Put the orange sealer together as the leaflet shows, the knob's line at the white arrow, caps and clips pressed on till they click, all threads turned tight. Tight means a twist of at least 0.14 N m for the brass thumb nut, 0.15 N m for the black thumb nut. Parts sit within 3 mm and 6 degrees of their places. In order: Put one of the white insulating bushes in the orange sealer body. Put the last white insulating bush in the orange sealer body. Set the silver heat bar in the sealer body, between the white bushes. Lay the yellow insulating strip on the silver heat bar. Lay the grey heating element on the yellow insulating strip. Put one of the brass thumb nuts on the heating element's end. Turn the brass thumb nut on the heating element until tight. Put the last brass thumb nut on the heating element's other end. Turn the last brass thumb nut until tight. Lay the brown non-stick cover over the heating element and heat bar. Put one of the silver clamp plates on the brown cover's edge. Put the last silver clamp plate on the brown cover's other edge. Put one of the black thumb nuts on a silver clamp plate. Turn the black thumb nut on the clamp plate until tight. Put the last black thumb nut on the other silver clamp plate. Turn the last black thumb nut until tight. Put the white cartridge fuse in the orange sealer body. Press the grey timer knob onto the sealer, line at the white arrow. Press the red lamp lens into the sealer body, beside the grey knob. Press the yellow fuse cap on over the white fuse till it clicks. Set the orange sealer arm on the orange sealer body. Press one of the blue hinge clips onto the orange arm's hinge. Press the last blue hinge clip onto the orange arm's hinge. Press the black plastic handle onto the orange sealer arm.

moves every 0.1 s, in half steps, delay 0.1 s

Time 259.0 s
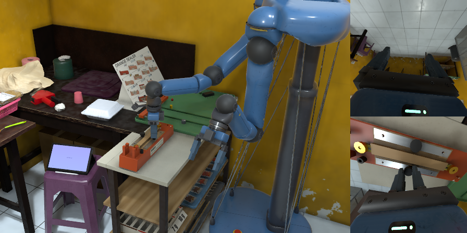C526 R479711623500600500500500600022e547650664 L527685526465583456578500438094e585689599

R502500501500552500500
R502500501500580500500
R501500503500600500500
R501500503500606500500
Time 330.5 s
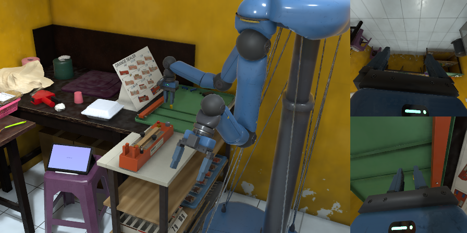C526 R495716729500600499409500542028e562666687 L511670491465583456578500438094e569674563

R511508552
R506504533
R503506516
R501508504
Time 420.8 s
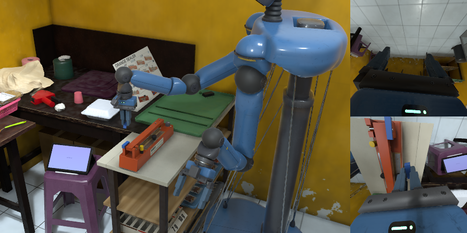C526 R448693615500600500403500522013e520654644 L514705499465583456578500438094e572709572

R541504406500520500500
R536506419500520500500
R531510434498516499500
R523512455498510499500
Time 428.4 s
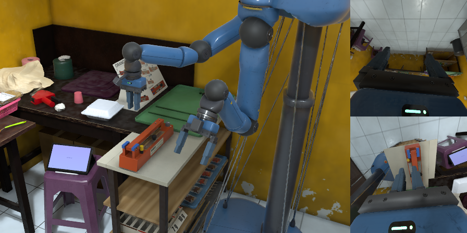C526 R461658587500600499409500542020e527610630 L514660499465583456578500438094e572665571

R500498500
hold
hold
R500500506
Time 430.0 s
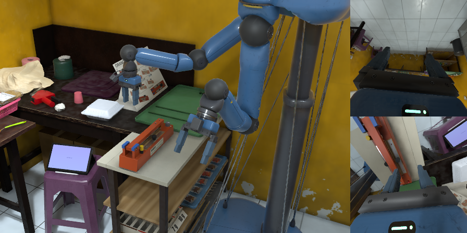C526 R451675638500600499418500557048e528629658 L514660499465583456578500438094e572664572

R497522606502506501500
R502522606500508500500
R506520607500508500500
R510520606502506501500
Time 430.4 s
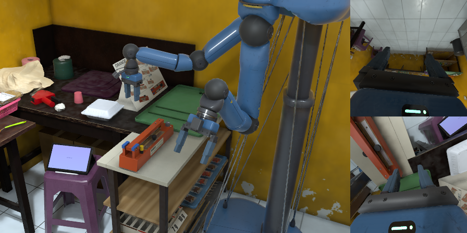C526 R451680662500600499421500562048e530633669 L514660499465583456578500438094e572664572

R513520605502504501500
R517520604500506500500
R521518603500506500500
R526516603501506498500
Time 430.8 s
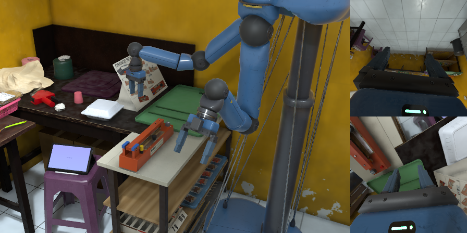C526 R454685685499600500424500565048e533637680 L514660499465583456578500438094e572664572

R530518604503506499500
R532518603502506501500
R537516600
R542516599500504500500
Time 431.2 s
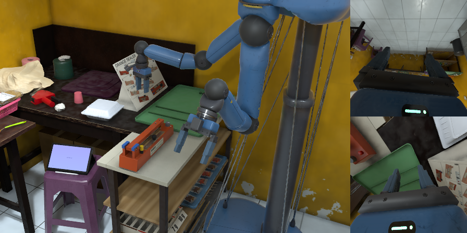C526 R460689709500600500427500568048e537640690 L514660499465583456578500438094e572664572

R547516597500506500500
R550518594500506500500
R554518593502506501500
R557516592502506501500
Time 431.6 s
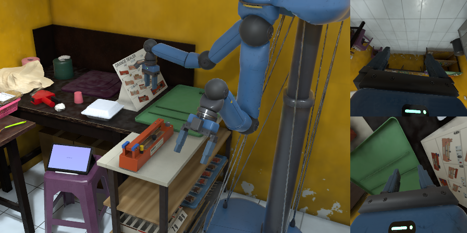C526 R470693730500600499430500571048e544642699 L514660499465583456578500438094e572664572

R562516587501504498500
R566516584501504498500
R569518581500506500500
R571518579502506501500
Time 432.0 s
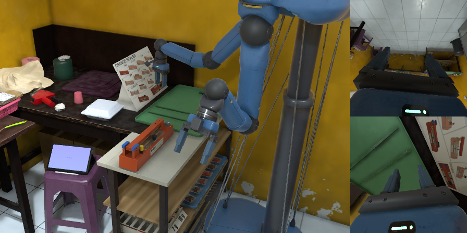C526 R484697750500600500432500574048e551644706 L514660499465583456578500438094e572664572

R577518575502506501500
R579518569500506500500
R582520566501506498500
R587522563501506498500
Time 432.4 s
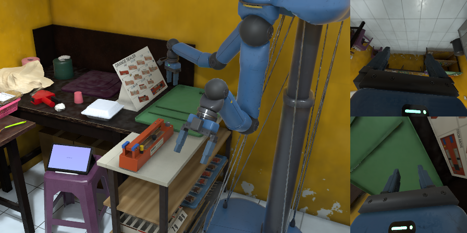C526 R501701767499600500436500577048e559647712 L514660499465583456578500438094e572664572

R589522558500506500500
R590522554500506500500
R594522549503508499500
R597524544503508499500
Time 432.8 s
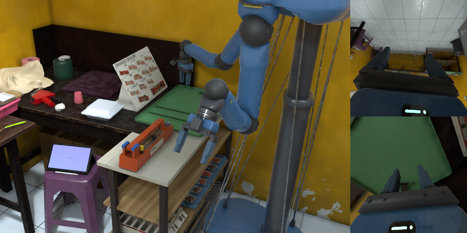C526 R520706780499600500440500580048e568649716 L514660499465583456578500438094e572664572

R598526535500508500500
R595526530500508500500
R586524526500508500500
R574524517501506498500
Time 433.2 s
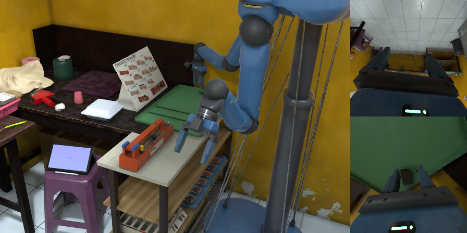C526 R542712788499600500445500583048e578652717 L514660499465583456578500438094e572664572

R554518509501506498500
R534512505
R516510501
R506510500
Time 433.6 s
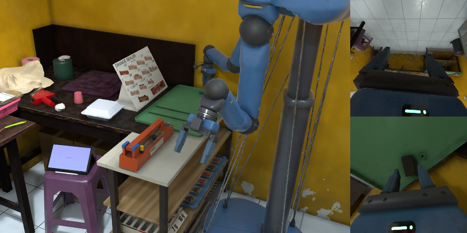C526 R555716791500600500448500586048e583653716 L514660499465583456578500438094e572664572

R502508501
R500506500
R498504499
R500504500
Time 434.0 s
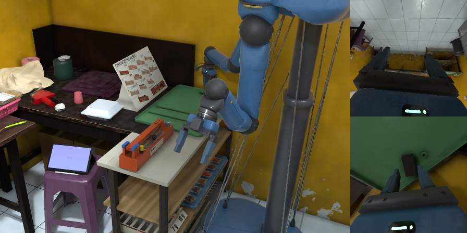C526 R555718791500600500448500586048e583653716 L514660499465583456578500438094e572664572

hold
R500500500
hold
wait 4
R503518503500502500500
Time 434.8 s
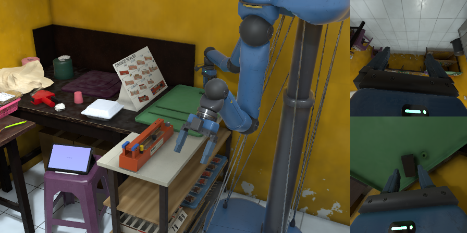C526 R555719791500600500448500586048e583653716 L514660499465583456578500438094e572664572

R507536504500504500500
R505538504
R503532503
R501526503
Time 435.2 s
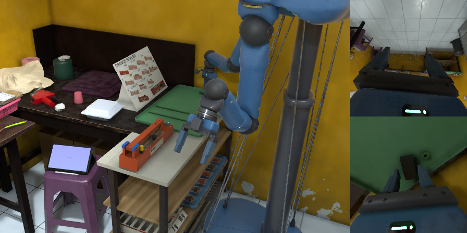C526 R556725792500600500450500587048e583652718 L514660499465583456578500438094e572664572

R500520500
R499510497
hold
R500500500
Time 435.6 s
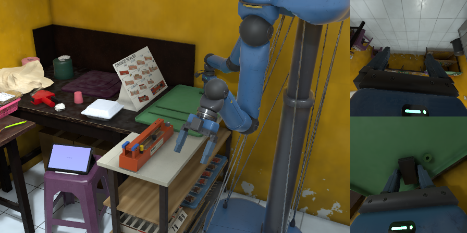C526 R556730792500600500450500587048e582652719 L514660499465583456578500438094e572664572

R500500500500500500460
R500500500500500500460
R500500500500500500460
hold
R500498500499500502460
